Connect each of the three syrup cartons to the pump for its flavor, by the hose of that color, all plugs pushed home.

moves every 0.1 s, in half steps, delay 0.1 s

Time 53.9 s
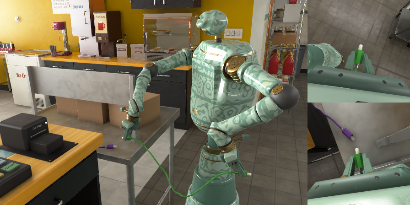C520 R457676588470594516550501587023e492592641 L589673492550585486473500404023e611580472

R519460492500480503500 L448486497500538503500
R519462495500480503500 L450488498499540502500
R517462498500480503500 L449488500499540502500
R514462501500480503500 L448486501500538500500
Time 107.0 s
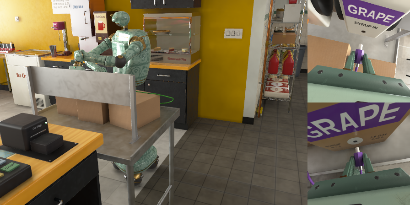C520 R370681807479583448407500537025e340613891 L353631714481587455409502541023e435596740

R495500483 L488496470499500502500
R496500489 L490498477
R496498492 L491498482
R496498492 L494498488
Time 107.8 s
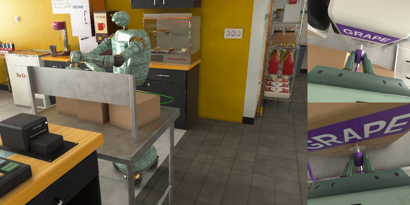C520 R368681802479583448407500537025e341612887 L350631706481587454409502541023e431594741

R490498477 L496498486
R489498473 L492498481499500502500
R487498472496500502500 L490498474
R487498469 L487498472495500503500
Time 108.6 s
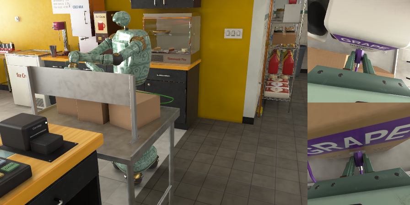C520 R367682799479582447407500536025e342611885 L349631702482587454409503541023e427593743

L487498472
L487498469
hold
hold
R496498486497500500500 L494498488495500503500
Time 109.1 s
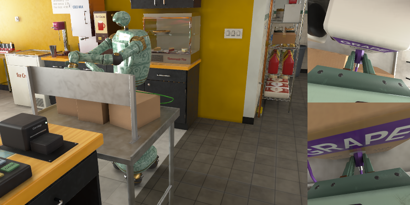C520 R367682799479582447407500537025e342611884 L348631702481587454409502541023e427592743

R503498503500500500500 L503498503499500502500
R503498505 L503496505
R503498505500500500500
L503496503
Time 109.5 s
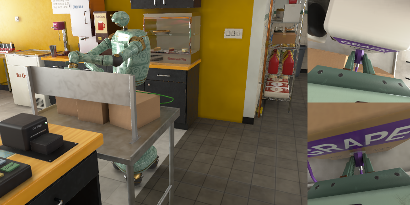C520 R367681799479582447407500537025e341612886 L348631702481587454409502541023e429593742

hold
hold
hold
R503498503500500500513 L502498504500500500515
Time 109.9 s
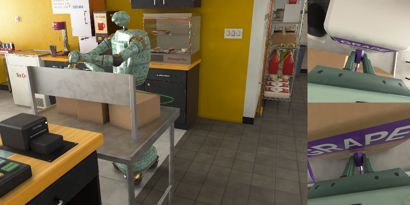C520 R367681799479582447407500537025e341612886 L348631702481587454409502541023e429593742

hold
hold
hold
R499496502 L501498498
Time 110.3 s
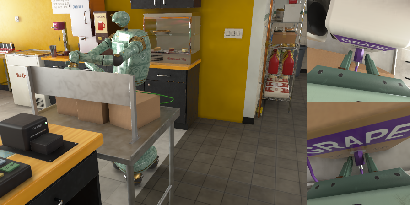C520 R367681800479582447407501537038e341612886 L349631703481587454409502541038e429593742

R502484507 L503484505
R506468515 L507464513
R508450522 L512446523
R509436528 L517434529
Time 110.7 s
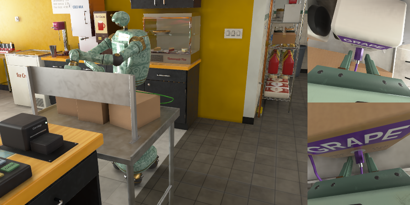C520 R367677801479582447407500537038e340610887 L349626704481587454409502541038e430592742

R508428532 L525430536
R508426532 L530432542
R506424533 L536434544
R504424534 L539440547
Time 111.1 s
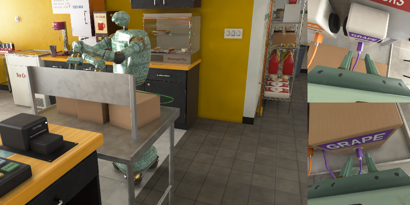C520 R369662807479582447407501537038e335603891 L354612712480587454409501541038e433588739

R502426532 L544446548
R501432531502500501500 L542452547
R501446524 L535464539500500497500
R499462517 L526476529
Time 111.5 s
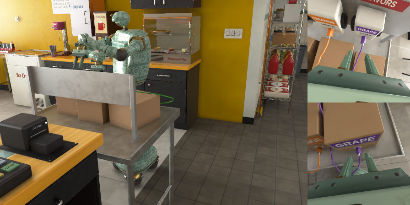C520 R369647814479582447407500537038e331594894 L363602721480586454409501541038e438583735

R500480510 L513488516
hold
L502500501
hold
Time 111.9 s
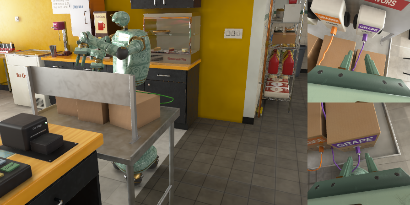C520 R369644816479582447407500537038e330591896 L365599724481587454409502541038e440579734

hold
hold
hold
hold
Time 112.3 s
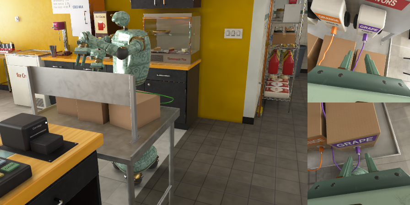C520 R369644815479582447407500537038e330591895 L365599724481587454409502541038e440579734

hold
hold
hold
hold
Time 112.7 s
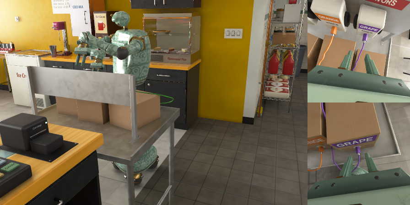C520 R369644815479582447407500537038e330591895 L365600724481587454409502541038e440579734

done
